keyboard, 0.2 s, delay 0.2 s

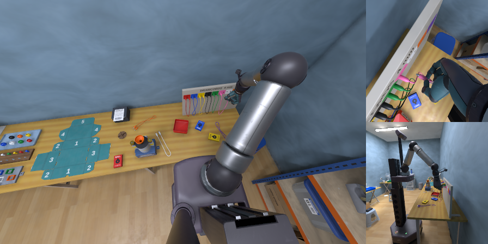R 311 677 587, -60 80 8, 80 58 17, 0, tips 18 37 107, 19 54 109, 7 45 62, -10 44 55, -22 42 51. Base. Camera 901, 0 86 51, 100 0 0

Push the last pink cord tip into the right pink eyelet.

-
